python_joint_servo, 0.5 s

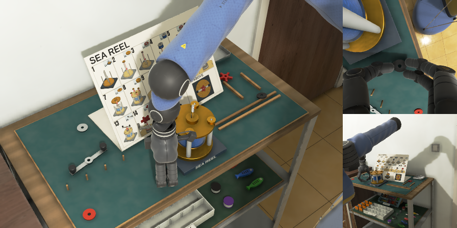R joints 109 10 -115 116 -62 7 50, 593 89 34, 1 0 -100, -81 58 0, 22, tips 0 -25 159, 15 21 161, -15 19 160. Torso joints 673. Base. Camera 54 594 1039, 49 -49 -72, -70 -72 1
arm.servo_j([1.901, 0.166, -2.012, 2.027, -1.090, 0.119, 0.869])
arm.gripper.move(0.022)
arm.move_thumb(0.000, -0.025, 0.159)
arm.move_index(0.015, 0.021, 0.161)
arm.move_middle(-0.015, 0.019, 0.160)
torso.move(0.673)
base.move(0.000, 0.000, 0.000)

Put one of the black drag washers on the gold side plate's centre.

arm.servo_j([2.042, 0.220, -1.917, 2.054, -1.151, 0.291, 0.943])
arm.gripper.move(0.007)
arm.move_thumb(0.000, -0.020, 0.157)
arm.move_index(0.015, 0.016, 0.159)
arm.move_middle(-0.015, 0.016, 0.159)
